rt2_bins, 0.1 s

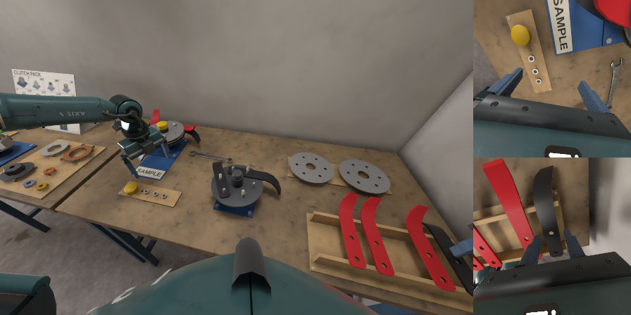R 269 -535 101, 1 0 -100, -17 -98 0, 46. L 497 323 115, 0 1 -100, 82 -57 -1, 110. Base. Camera 112 5 527, 73 4 -69, 6 -100 0

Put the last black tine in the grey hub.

0 128 128 124 128 128 128 149 128 128 128 128 128 128 0 128 128 128
